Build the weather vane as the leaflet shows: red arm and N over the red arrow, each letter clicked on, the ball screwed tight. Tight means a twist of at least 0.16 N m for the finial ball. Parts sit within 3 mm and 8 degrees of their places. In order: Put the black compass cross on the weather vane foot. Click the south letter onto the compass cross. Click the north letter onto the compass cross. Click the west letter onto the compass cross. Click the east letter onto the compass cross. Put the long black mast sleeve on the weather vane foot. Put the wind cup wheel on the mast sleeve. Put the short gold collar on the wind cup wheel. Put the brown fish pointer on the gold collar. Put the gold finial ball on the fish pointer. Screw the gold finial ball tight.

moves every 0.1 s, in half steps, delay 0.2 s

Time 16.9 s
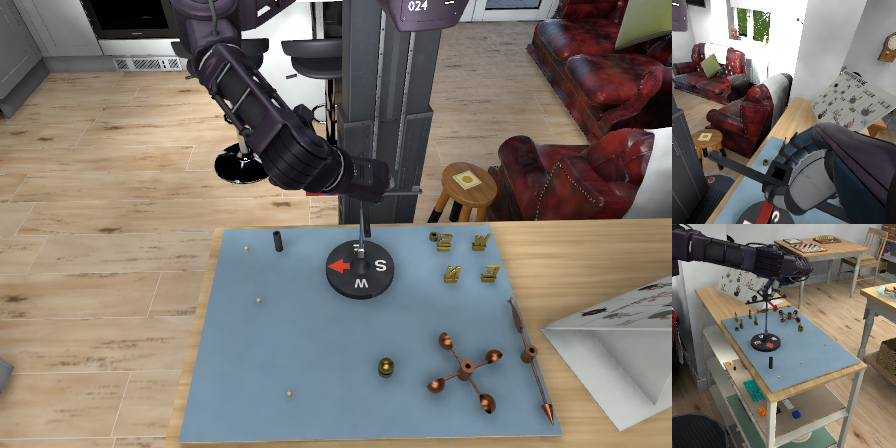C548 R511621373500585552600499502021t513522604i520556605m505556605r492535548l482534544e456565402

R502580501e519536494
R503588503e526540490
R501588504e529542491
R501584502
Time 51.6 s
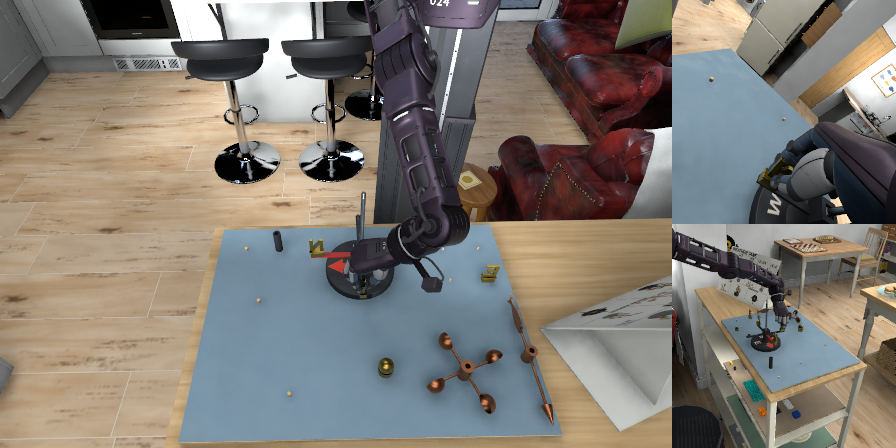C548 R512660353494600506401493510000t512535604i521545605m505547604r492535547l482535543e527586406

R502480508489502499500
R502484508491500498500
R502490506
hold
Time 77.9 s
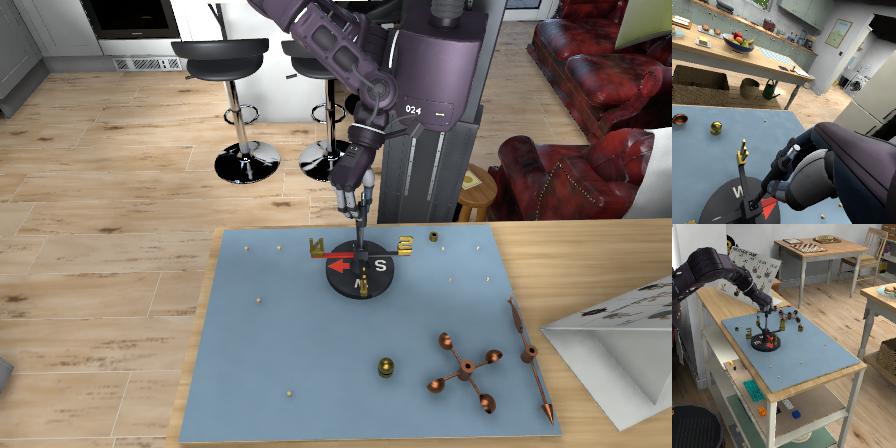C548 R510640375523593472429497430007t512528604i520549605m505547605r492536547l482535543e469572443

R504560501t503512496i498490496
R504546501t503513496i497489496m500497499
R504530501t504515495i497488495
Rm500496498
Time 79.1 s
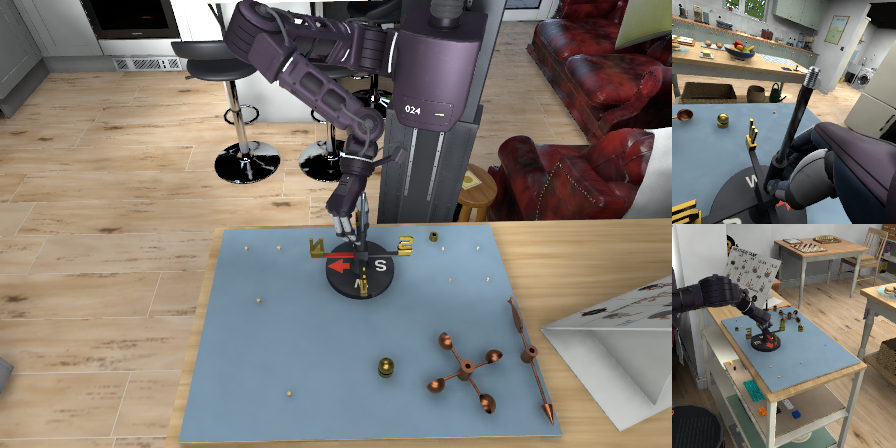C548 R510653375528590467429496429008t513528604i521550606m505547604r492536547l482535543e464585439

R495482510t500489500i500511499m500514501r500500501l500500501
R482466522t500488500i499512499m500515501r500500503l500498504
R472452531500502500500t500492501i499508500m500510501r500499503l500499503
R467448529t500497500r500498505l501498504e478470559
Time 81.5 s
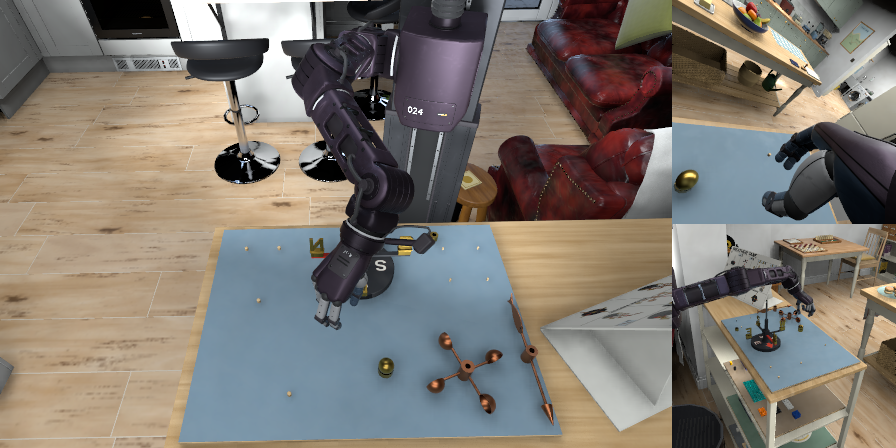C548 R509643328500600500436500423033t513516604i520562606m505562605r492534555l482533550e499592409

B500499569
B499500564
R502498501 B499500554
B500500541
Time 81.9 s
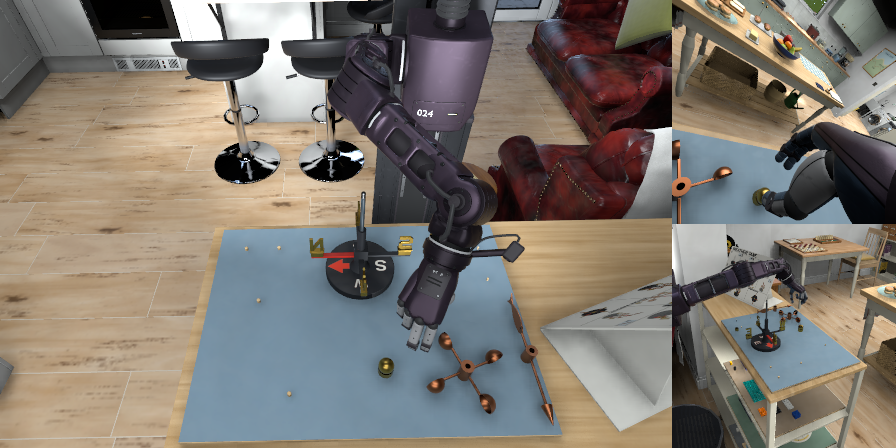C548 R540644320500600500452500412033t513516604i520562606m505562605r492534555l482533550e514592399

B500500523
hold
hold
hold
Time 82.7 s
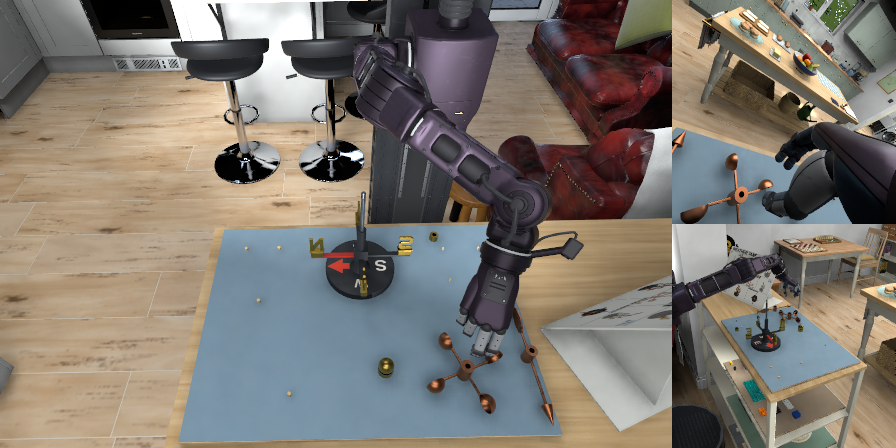C548 R553644319500600500459500409033t513516604i520562606m505562605r492534555l482533550e522592395

R501562502
R500570500
R500564500
R501546502500502500500e498536492
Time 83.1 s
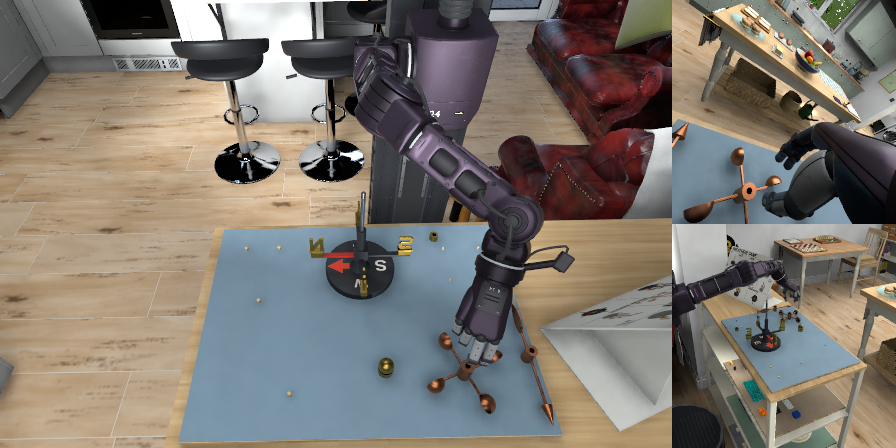C548 R553656319500600500459500409033t513516604i520562606m505562605r492534555l482533550e521598394

R501524504e497522497
hold
hold
hold
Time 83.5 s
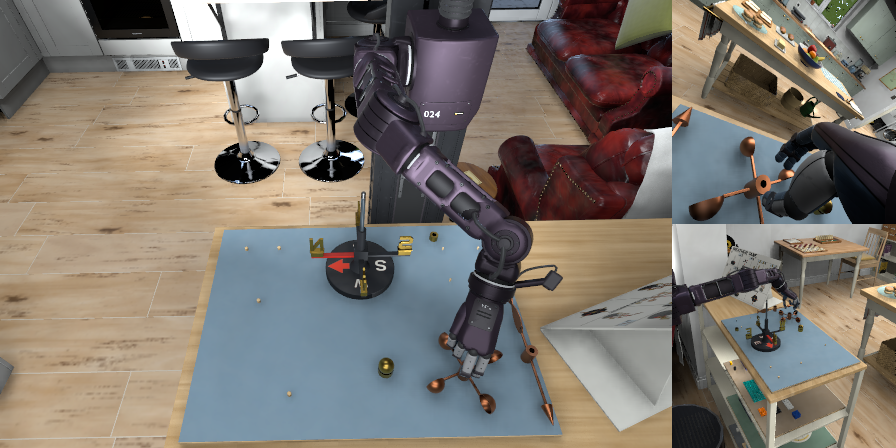C548 R553661319500600500458500409033t513516604i520562606m505562605r492534555l482533550e521603393

hold
R502520501
R502542501
R501548502
R501538502
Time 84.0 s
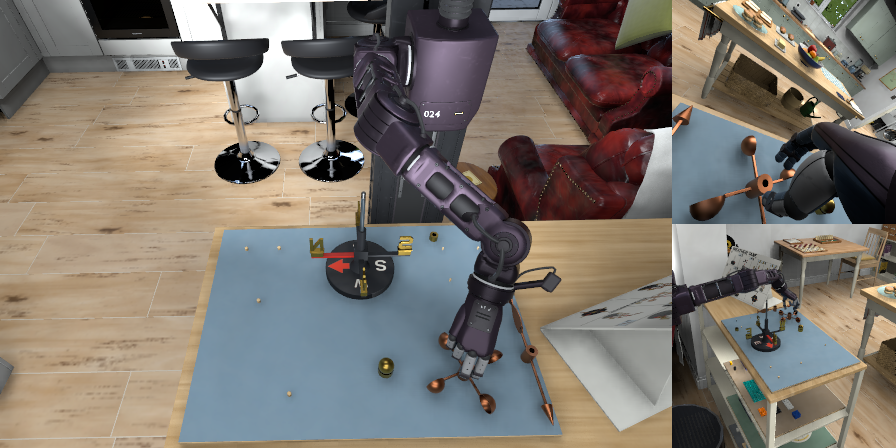C548 R553666319500600500458500409033t513516604i520562606m505562605r492534555l482533550e521605393

R501520502
hold
hold
hold
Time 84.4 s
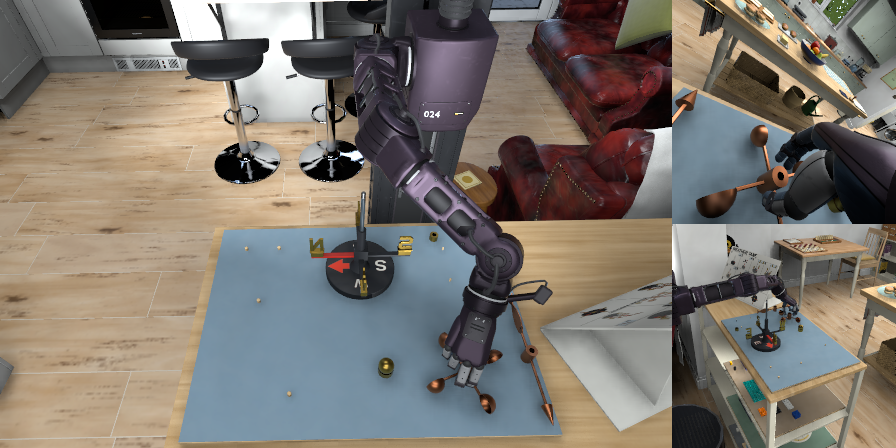C548 R553670319500600500458500409033t513516604i520562606m505562605r492534555l482533550e521608392

R502500501
Rt500504500i500494500m500495500
hold
Rt500504500i500494500m500495500
Rt500504500i500494500m500495500
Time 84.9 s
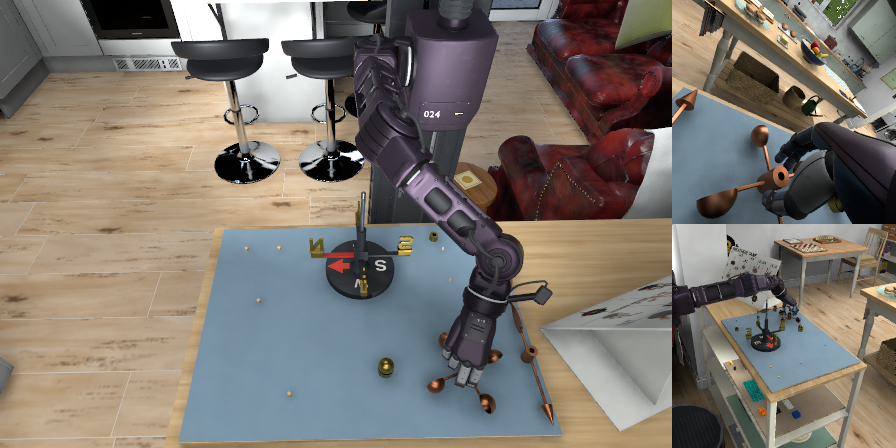C548 R553671319500600500458500409025t513520604i520557606m505558605r492534555l482533550e522608392

Ri500494500m500495500
Rt500503500i500494500m500495500
Rt500504500i500493500m500495500
Rt500499500i499499499m500495500
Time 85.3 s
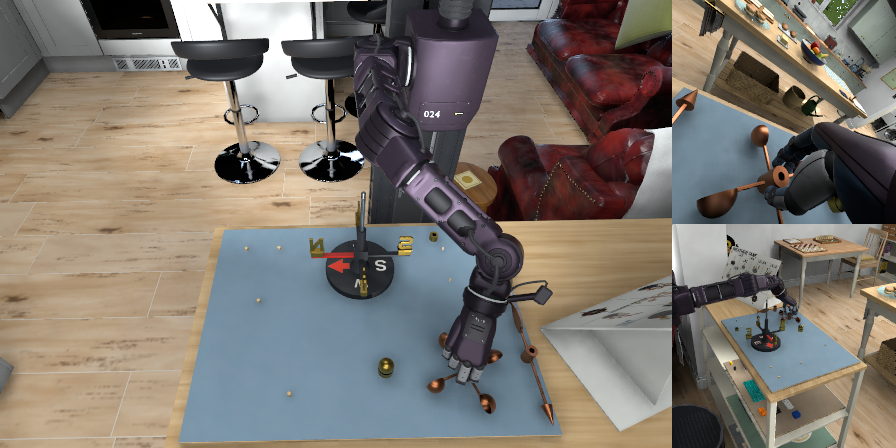C548 R553670319500600500458500409017t513522604i521552606m505553605r492534555l482533550e522608392

Rt500504499i499496498m500498499
Rt501510498i498495498m500497498r500500498l500500499
Rt501517496i499492498m500495497l500500498
Rr500500497l501500498
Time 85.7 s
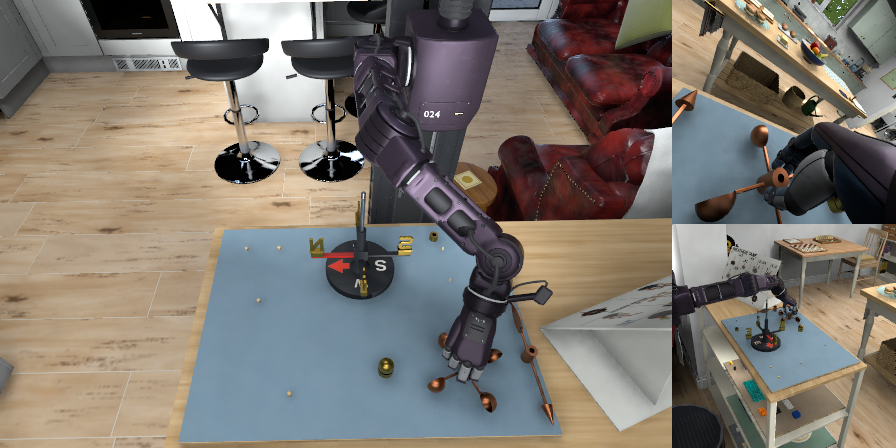C548 R553670319500600500458500409016t513522604i520550605m505551605r492534555l482533550e522608392

R501488504t501515495i499491497m499492497l501500498
R499472504498498501500i498491497r500500498l501501498
R491448511498488501500r500500498l500500498
R481426527500476500500r500500498l500500498
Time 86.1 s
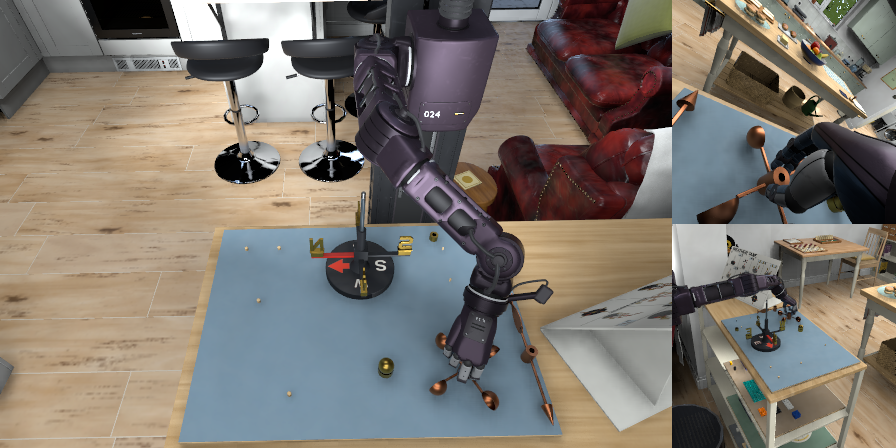C548 R553667319500600499459500409014t512524604i520549606m505551605r492534552l483533547e521607392

R468406541500464500500
R459394552500452500500t502515496r500500498l500500498
R455390557500444500500
R451388561502442499500e393448555
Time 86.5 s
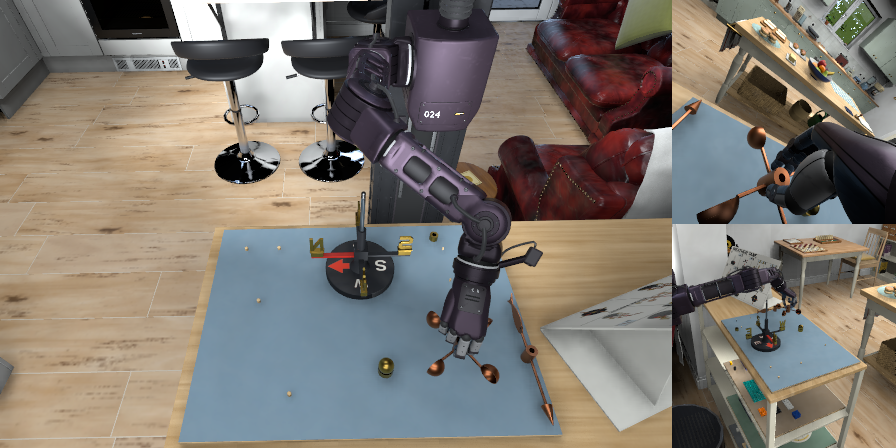C548 R546649327500600499485499401014t512524604i520549606m505551605r492534550l482533545e504595397

R451390561502440501500r500501498l500501499e403458560
R452394562502442501500e413472559
R451398565500444500500e420484560
R448402570500446500500e428490559
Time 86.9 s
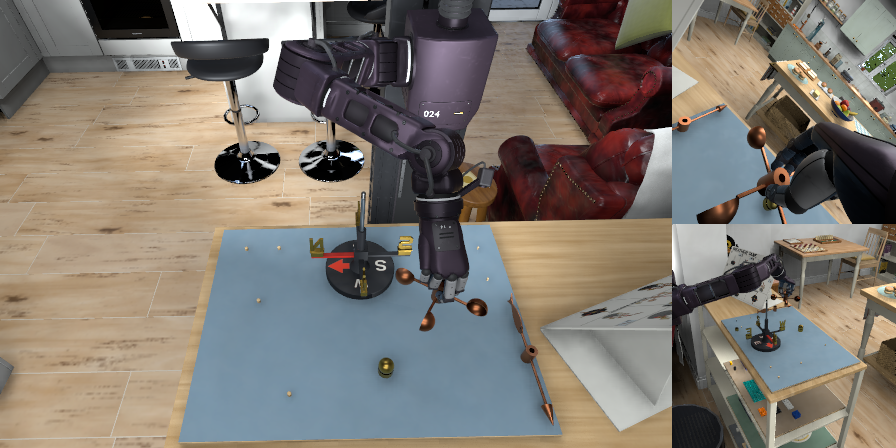C548 R536627340500600500526500403014t512524604i520549606m505551605r492535548l482534543e484586409

R444412577502450499500
R440422587502454501500
R436444594502460501500r499501499l500501499
R434468601502466499500
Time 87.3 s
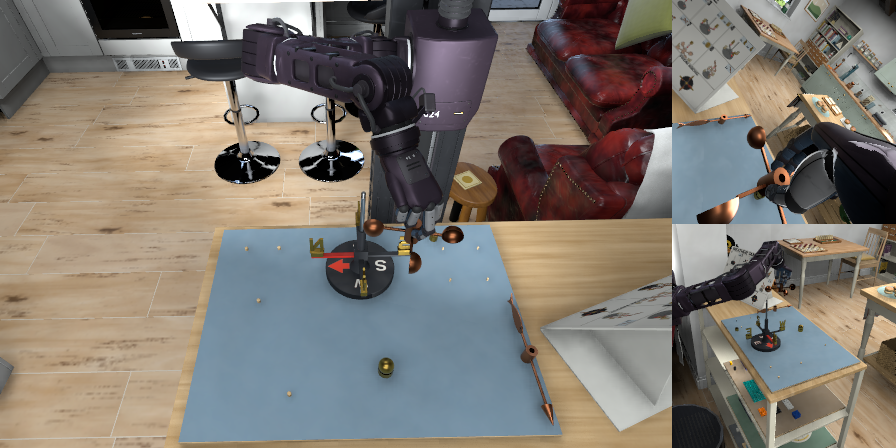C548 R524610356500600499557499418014t512524604i520549606m505551605r492535548l482534543e470585421

R442490593502472499500
R455498572501480502500e457520557
R474500545502488501500e473508542
R492500521
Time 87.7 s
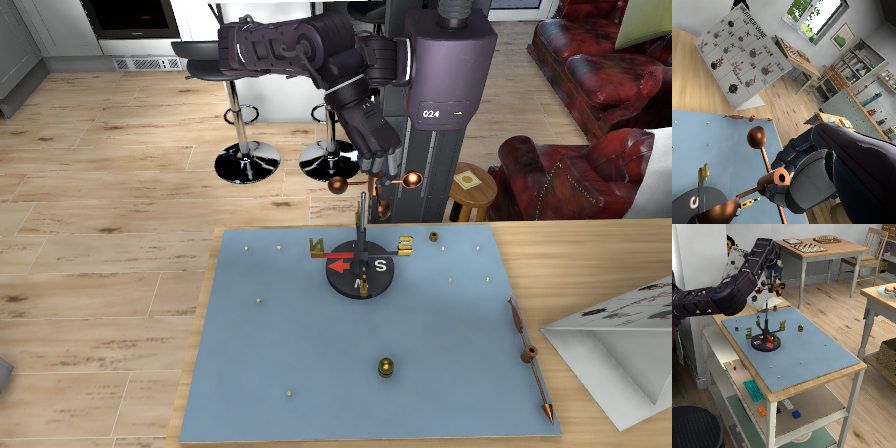C548 R513608371500600499569499428014t512524604i520549606m505551605r491536547l482535542e458590434

R502500506
hold
hold
R501516504
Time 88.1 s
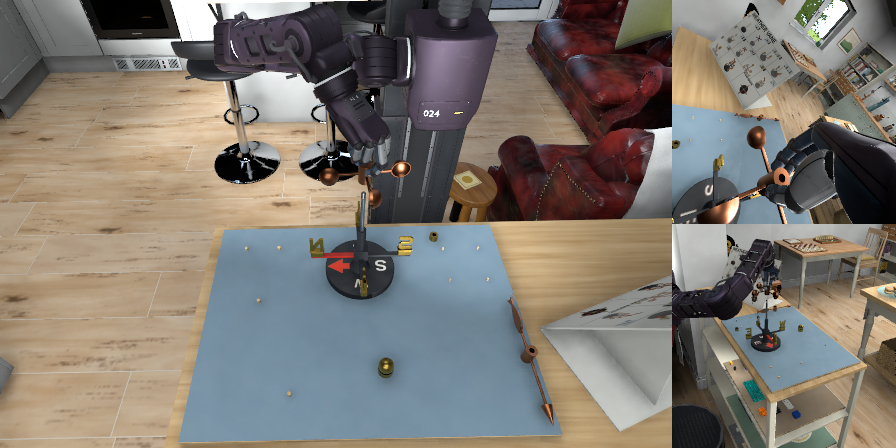C548 R512608374500600500571500429014t512524604i520549606m505551605r491536547l482535542e456590437

R501532504498500499500
R501532504
R501520502
R502514501
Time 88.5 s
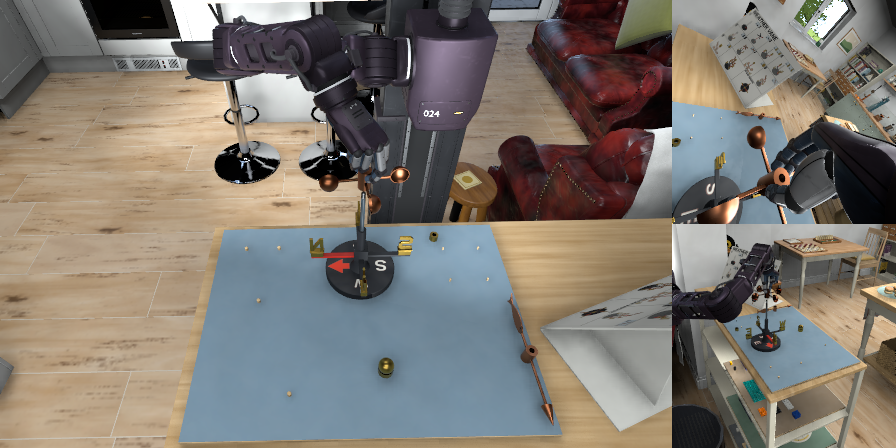C548 R512614374501600499571499429014t512524604i520549606m505551605r491536547l482535542e455593438

R502512501
R502508501
hold
hold
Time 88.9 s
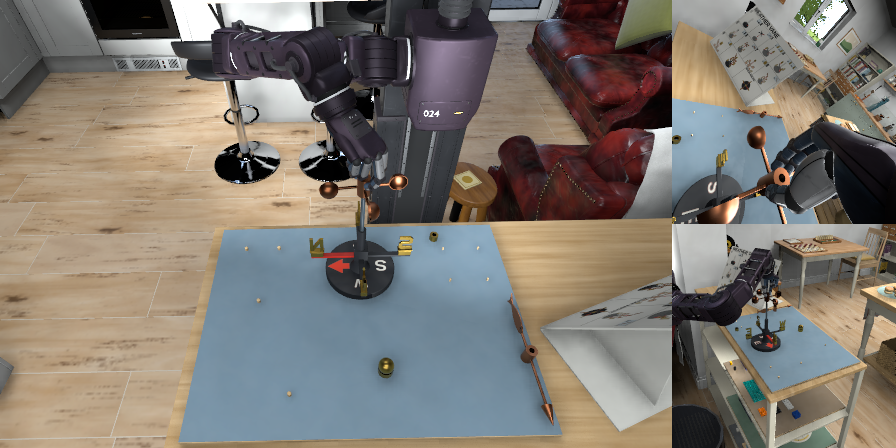C548 R512616374501600499571499429014t512524604i520549606m505551605r491536547l482535542e454595438

hold
R503520503500504500500
R502542501500506500500
R502560501500508500500
R502566499500510500500
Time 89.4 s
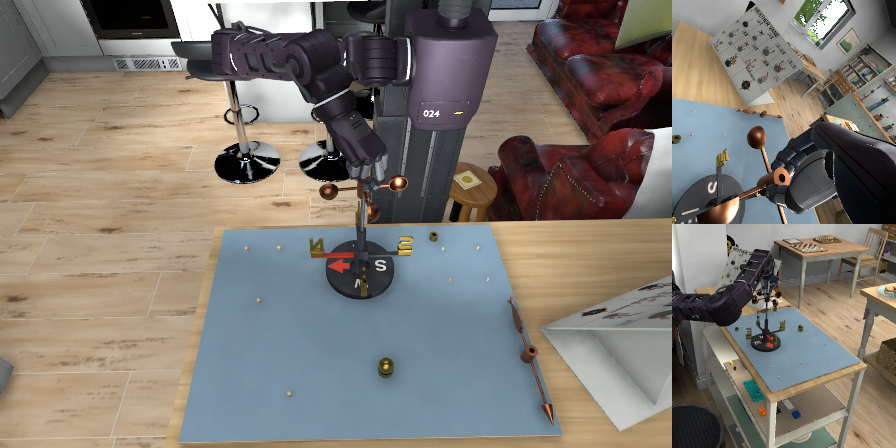C548 R512619374501600499570499428014t512524604i520549606m505551605r491536547l482535542e454596439

R502568501500510500500
R502564501498510501500e493516511
R502548501
R502530501
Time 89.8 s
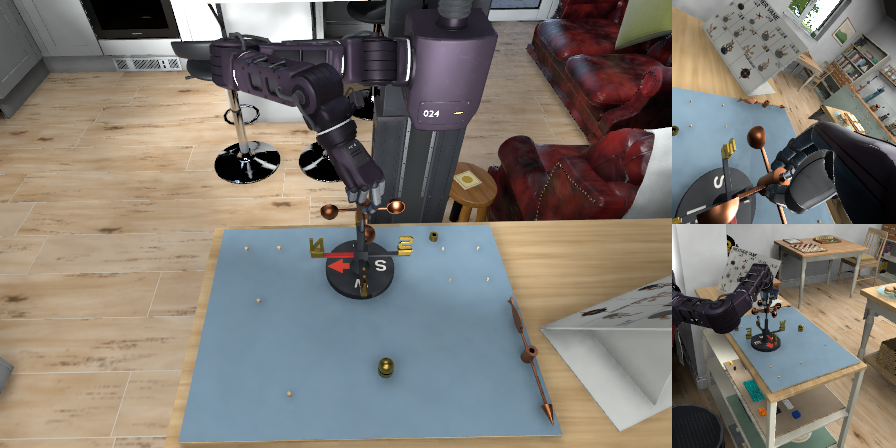C548 R512633374501600499565499424014t512524604i520549606m505551605r491536547l482535542e452601440

R502514501500502500500
hold
hold
R502500501501498502500t501512496i499494498m500494497
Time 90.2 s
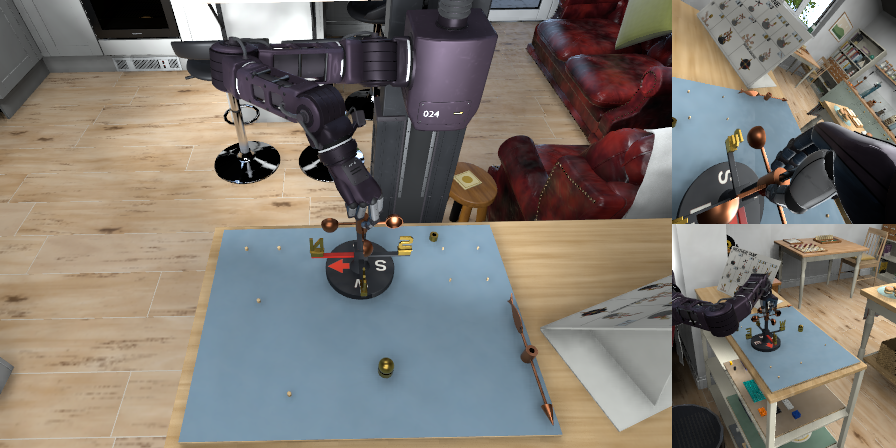C548 R512639374500600499563499422014t512524604i520549606m505551605r491536547l482535542e451602441

R502498501t500504499i500498499m500498499
Rt500499500i500501500m500501500
R502494501t500497500i500503500m500503500
R502478501t500495500i500505500m500505500
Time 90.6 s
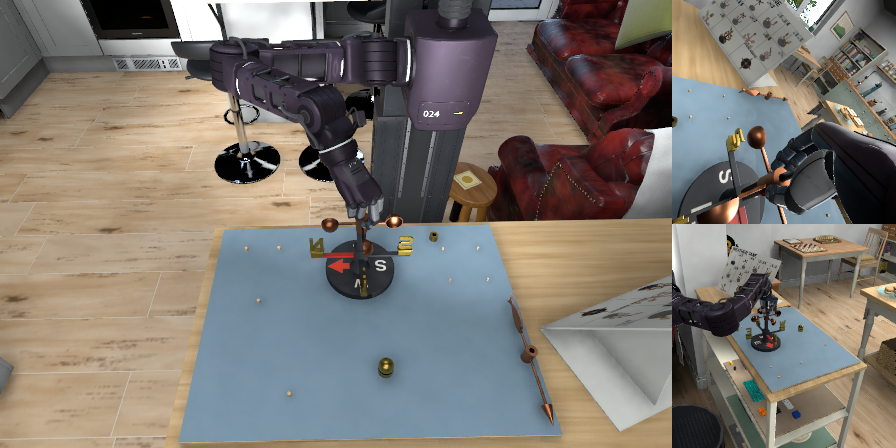C548 R512638374500600499563499423016t512523604i520550606m505552605r491536547l482535542e452602440

R502460501500502500500t500489500i499514500m500512500r500500503l500499503
R502436501t500494500i500512500m500510500r500499503
R504422501t500497500m500506500r500498506l501498505
R514436506500504500500r500500504l500499502
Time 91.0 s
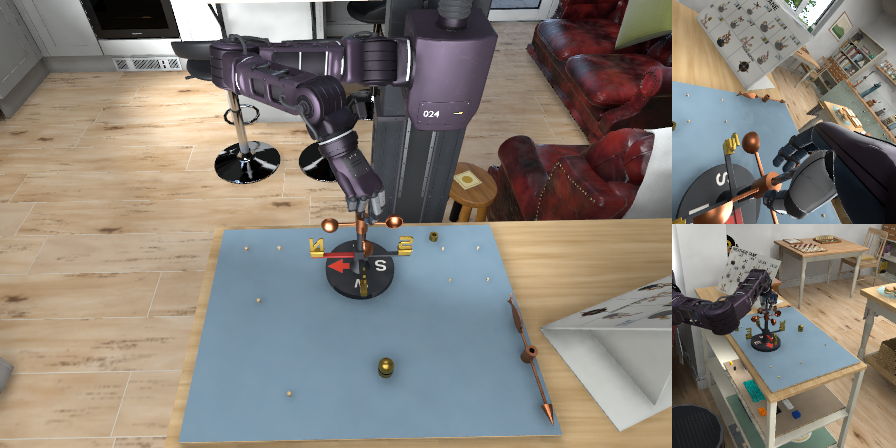C548 R512631374500600499563499422035t512514604i520561606m505562606r491535549l481534545e452600440

R529466514500512500500m501500500r500500503
R556500527500530500500r500500502l500500501
R583522540500546500500t500501500i500499500r500500502e526460475
R597540546502560499500
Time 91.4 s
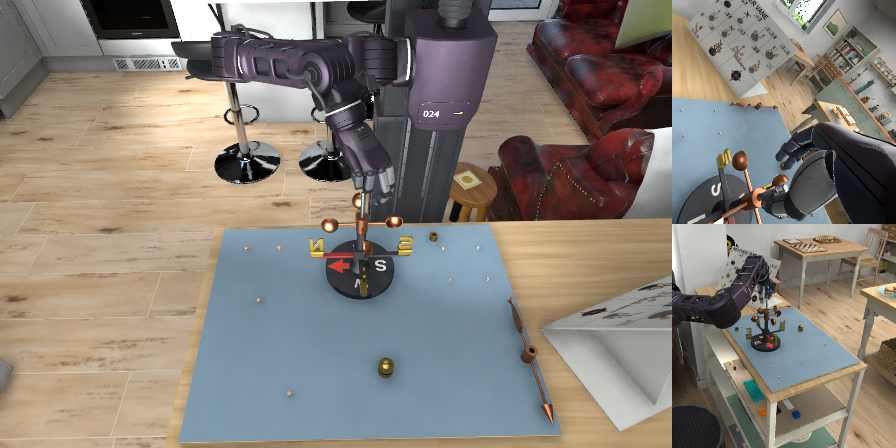C548 R519624378500600499551499414036t512515604i520564606m505563605r491534554l481533547e454595438

R602552547502568499500r500500501l501500501e570428435
R593566545502572499500l501500501e603412425
R582576542499572498500r500499501l501500501e636402426
R573590541499570498500l500500502e670410428
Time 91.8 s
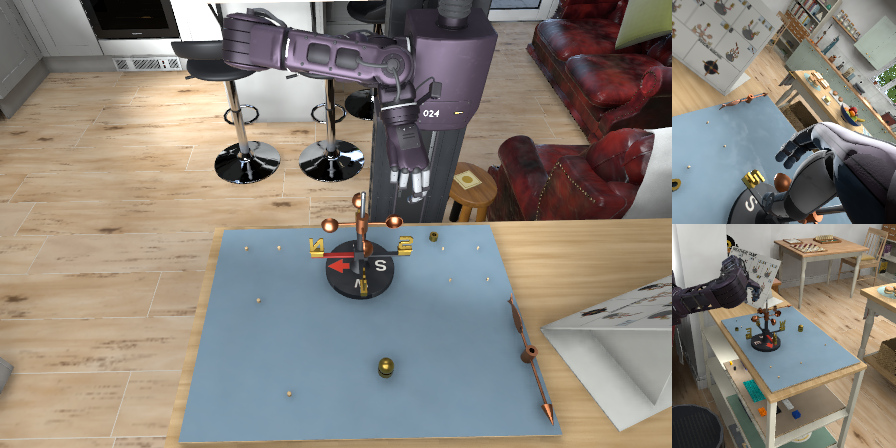C548 R537634386499600500513500401035t512515604i520563606m506563605r491534555l482533548e469580426

R563600537499566498500e695434433
R551606531499560498500l500500501e691472441
R536604523499550498500e656518443
R521582513500534500500
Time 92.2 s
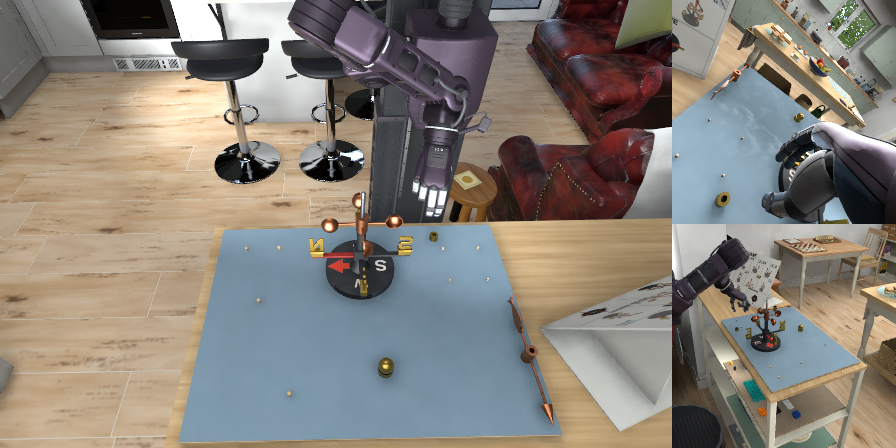C548 R550656394500600500463500407035t512516604i520563606m506563605r491533556l482533550e506567411

R508554506500520500500
R503526503
R501508502
R502500501500502500500
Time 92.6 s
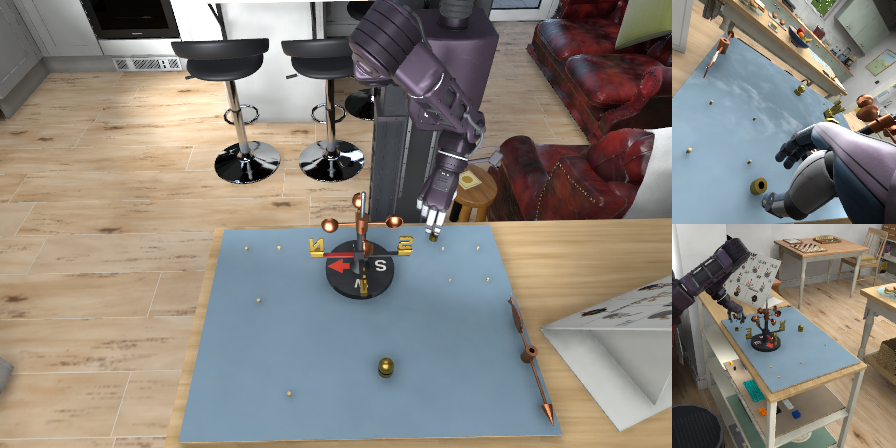C548 R552666395500600500451500413035t512516604i520563606m506563605r491533556l482533550e519574404

hold
R502500501500500500500
R501512502t500503500i500498500m500498500
R501532502t501508499i499495499m500496499r500500499l500500499
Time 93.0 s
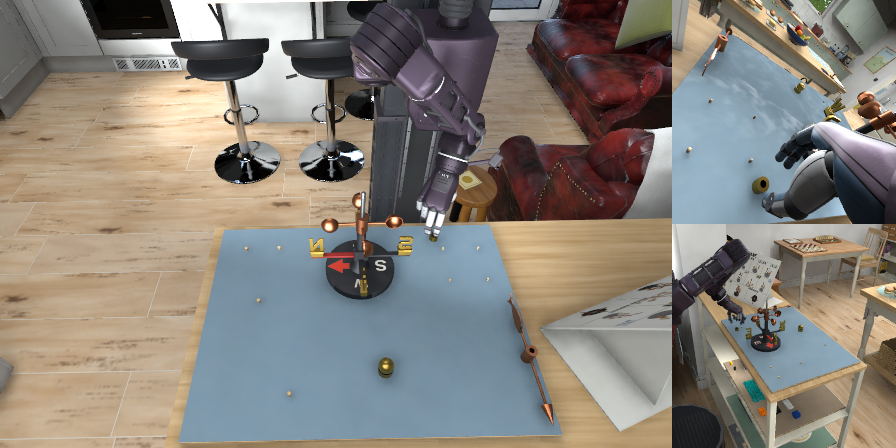C548 R552667395500600500451500413035t512516604i520563606m506563605r491533556l482533550e519574404

R502544501t500503500i500498500m500498500r500501500l501500500
R502542499t501507499i499495499m500496499r500500499l500500499
R502530501t500498500i500501500m499500500r500500501l500500501
hold
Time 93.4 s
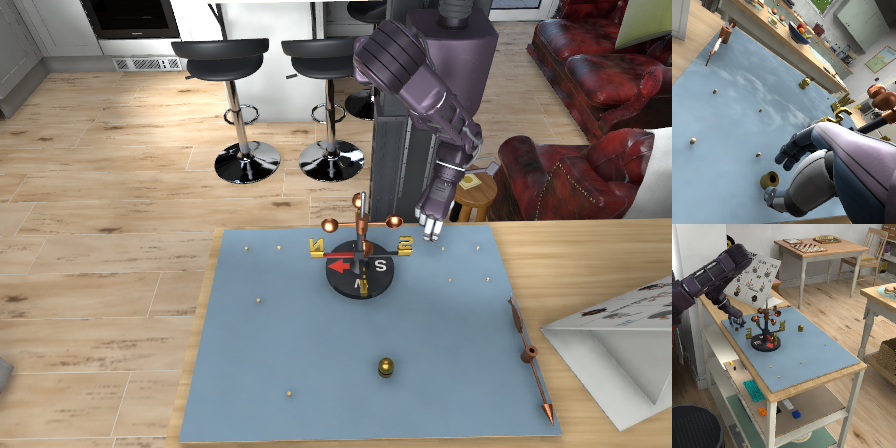C548 R552674395500600500451500413026t513521604i520559605m506560605r491534555l482533550e522581400

R501504502m500501501
hold
Rr500500499
Rt500504501i500496501m500494500
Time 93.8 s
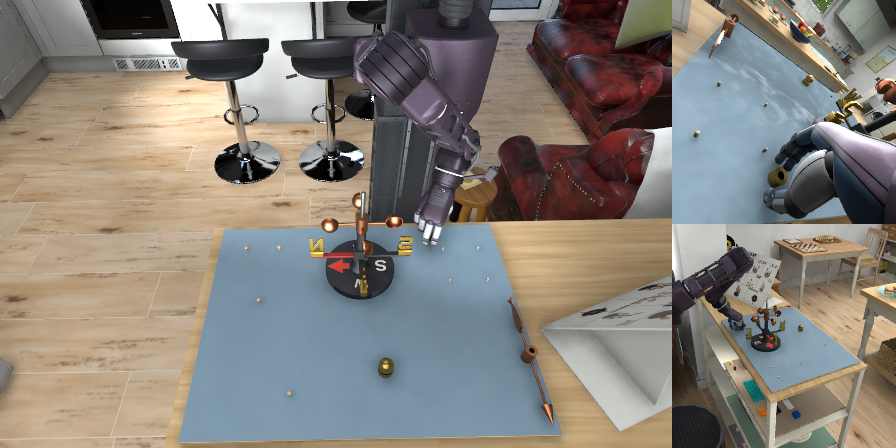C548 R552676395500600500451500413029t513519604i520560605m505560606r491534556l482533550e522583399

Ri500496500
Rt500504500i500495500m500494499
Rt500505500i500494500m500494500
Rt500506500i500495500m500495500
Ri500495500m500495500
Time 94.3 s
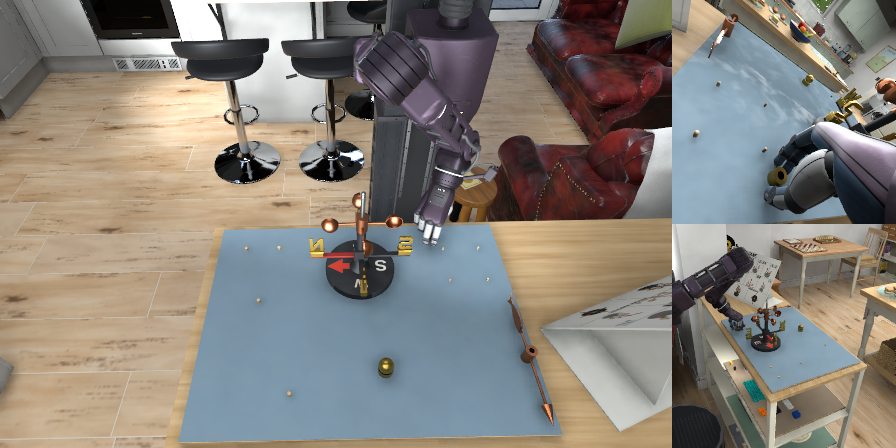C548 R552676395500600500451500413020t513522605i520556605m505554605r491534555l482533550e522583399

Ri500494500
Rt500500499i500494500m500499500
Rt500505499i500498499m500497499
R502500501t501512497i499497498m500495498r500500499l501500498
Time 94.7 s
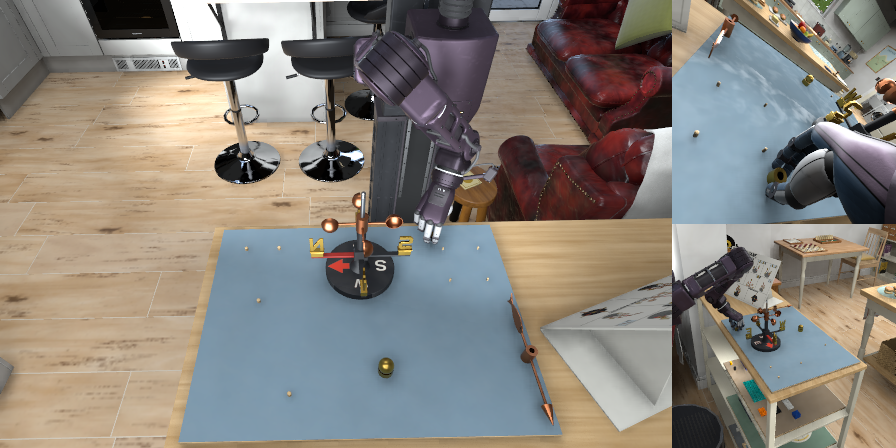C548 R552676395500600500451500413013t513525605i520550606m505551606r491534555l482533550e522583399

Rt501515496i499497498m500494497r500500497
hold
R501496502i499494498m499493497l501500498
R501482502r500500498l501500498e497480509
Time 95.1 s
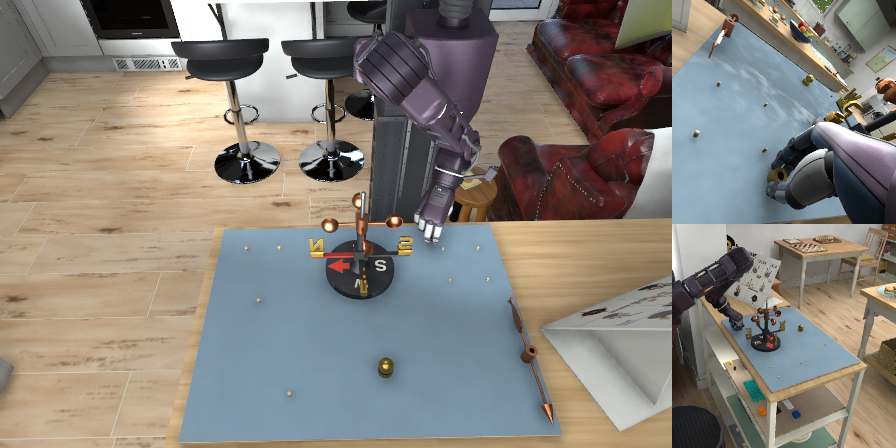C548 R552676395500600500451500413010t513527605i520550605m506550606r491534553l482533549e523583399

R500464500500496500500r500500498e487464519
R492438494500488500500r500500498l500500498e460442533
R479414487500480500500t501513496i498493498r500500498l500500498e430428550
R467398481500474500500r500500498e398422570
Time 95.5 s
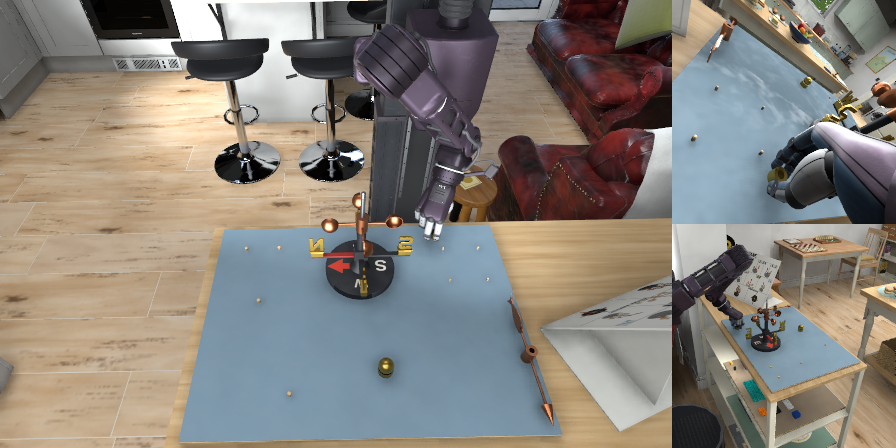C548 R551669394500600500454500411010t513528605i520550605m505549605r492533551l483533546e519576403

R457390475500466500500r500501498l500500498e378432587
R454388472500462500500t502515495i498492497m500493497r500501498l500501498e363458593
R451386469500458500500t502516495i499491497e354492592
R448390467500458500500r500501499e357528581
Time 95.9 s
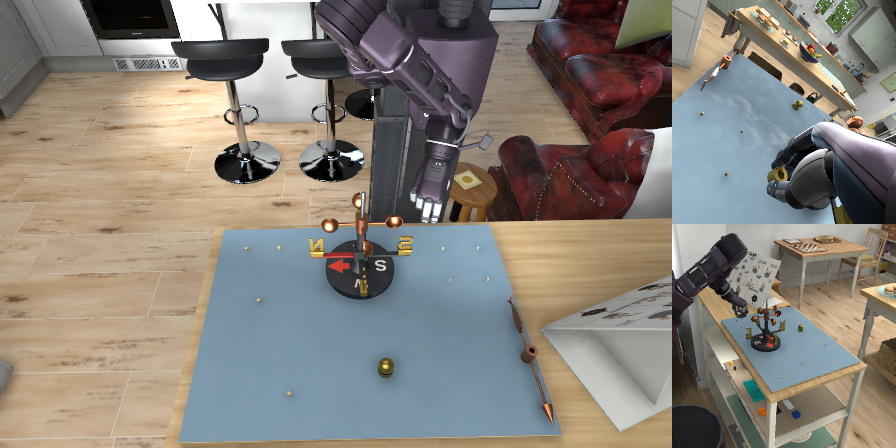C548 R543647389500600500475500403009t513528605i520550606m505549605r492534549l482533544e495563420

R446392466500458500500l500501499e376544573
R440400466499460502500e398558558
R431406464499460502500e416562548
R420432463501466502500m500492497r500501499l500501500
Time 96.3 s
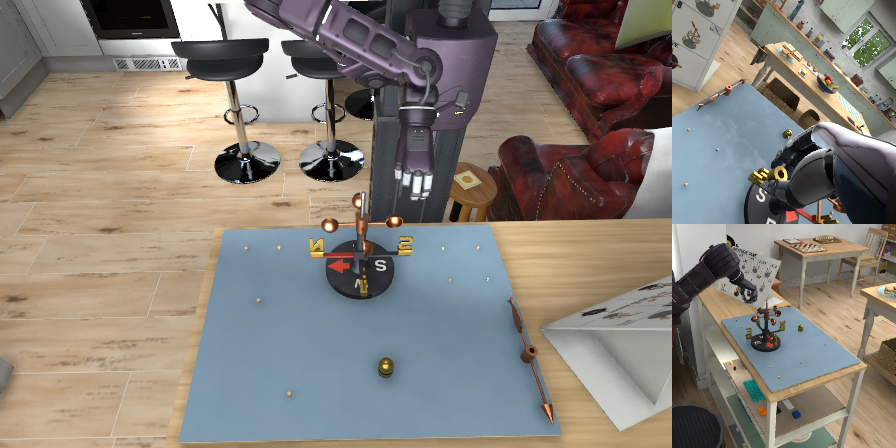C548 R533627383501600500500500400009t513528605i521550606m505549605r492535548l482534543e469570435

R416456465501472502500
R429478471499480502500
R444488479499486502500
R470496490
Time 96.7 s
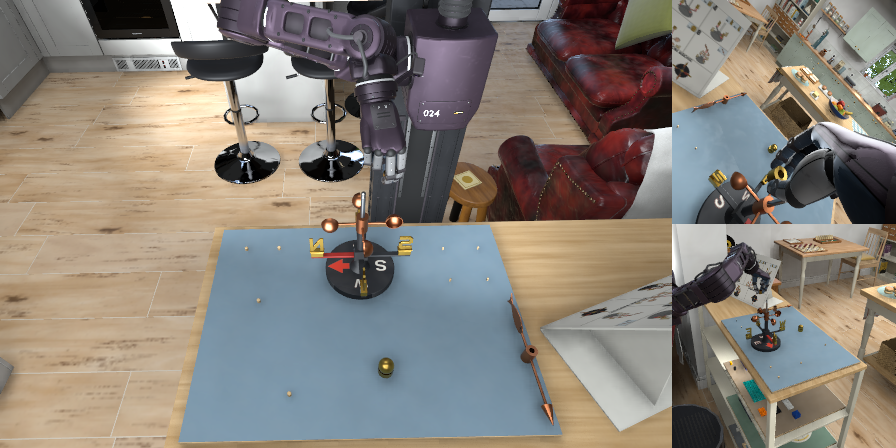C548 R515614375501600500524500403009t513528605i521550606m505549606r492536547l482535543e458581441

Ri497490496
hold
hold
hold
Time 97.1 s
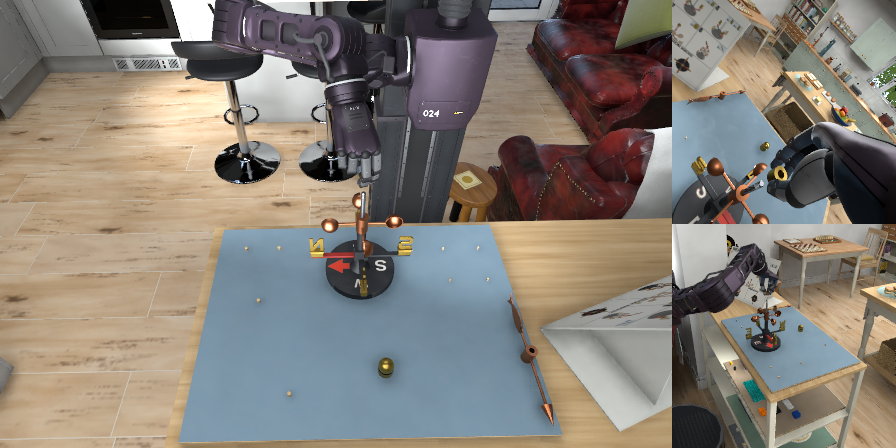C548 R511614374500600500526500404009t513528605i521550606m505549606r492536547l482535543e457583442

R502516501497500503500
R503532503493498506500
R503532503
R502520501
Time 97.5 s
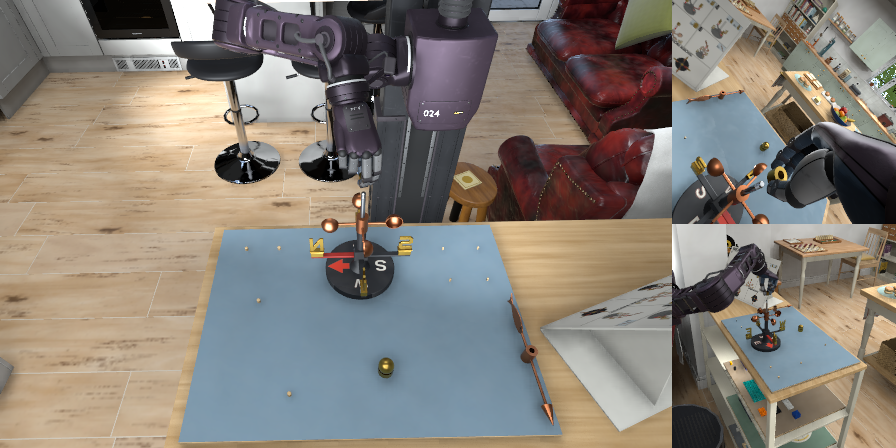C548 R511616374499600498527499404009t513528605i520550605m505549606r492536547l482535543e456585443

R502514501
R502514501
R502510501
Re501496504
